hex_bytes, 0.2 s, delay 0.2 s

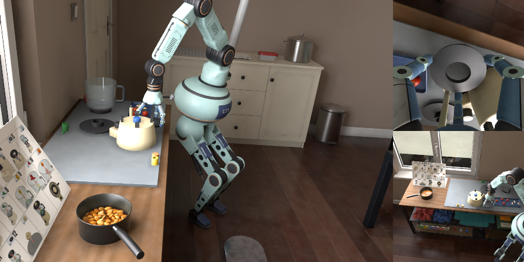R -156 628 1563, 0 100 -1, -19 -1 -98, 106, tips 0 -62 147, 52 30 147, -53 30 147. Base. Camera 694, 3 39 92, 100 -9 0

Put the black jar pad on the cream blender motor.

7DB9126067F38027CB5AE800800800800800800800800800800800800
